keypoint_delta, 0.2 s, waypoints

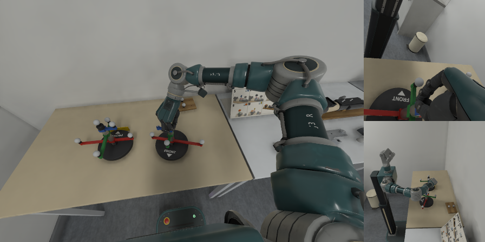R -45 449 315, 1 100 0, -53 1 -85, 1, tips 21 40 121, 23 49 123, 8 63 127, -10 43 56, -22 42 51. Base. Head -8 52. Camera 633, 0 79 62, 100 0 0

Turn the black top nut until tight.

R500502503496499496502499503t498522490i497487495m497478490r500500500l500500500 B500500500 E500500
